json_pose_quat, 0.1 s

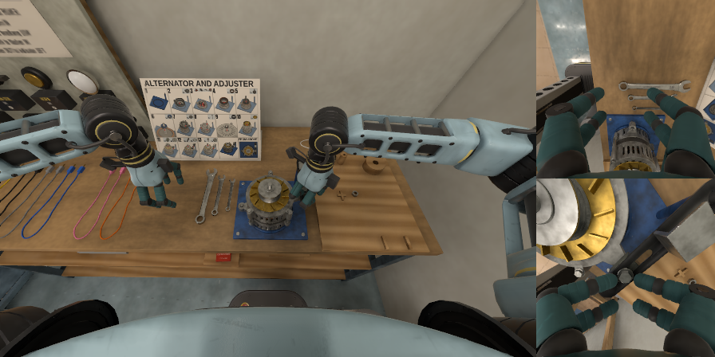R 386 -114 132, -3 -2 -100, 71 -71 0, 17, tips 19 -16 109, 19 17 109, -19 16 109, -19 -16 109. L 379 259 163, 0 0 -100, 100 0 1, 55, tips 19 35 132, 19 -36 131, -19 -35 131, -19 35 131. Base. Head 0 54. Camera 126 1 579, 58 0 -81, 0 -100 0
{"right": {"position": [0.386, -0.114, 0.132], "rotation": [0.006, 0.924, 0.382, -0.017], "gripper": 0.017, "thumb": [0.019, -0.016, 0.109], "index": [0.019, 0.017, 0.109], "middle": [-0.019, 0.016, 0.109], "ring": [-0.019, -0.016, 0.109]}, "left": {"position": [0.379, 0.259, 0.163], "rotation": [0.002, 0.708, 0.706, 0.002], "gripper": 0.055, "thumb": [0.019, 0.035, 0.132], "index": [0.019, -0.036, 0.131], "middle": [-0.019, -0.035, 0.131], "ring": [-0.019, 0.035, 0.131]}, "base": [0.000, 0.000, 0.000], "head": [0.001, 0.950]}

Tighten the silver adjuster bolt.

{"right": {"position": [0.390, -0.116, 0.131], "rotation": [0.008, 0.869, 0.494, -0.017], "ring": [-0.019, -0.017, 0.109]}, "left": {"position": [0.379, 0.260, 0.163], "thumb": [0.019, 0.036, 0.131], "index": [0.019, -0.035, 0.131], "ring": [-0.019, 0.034, 0.131]}, "head": [0.000, 0.950]}
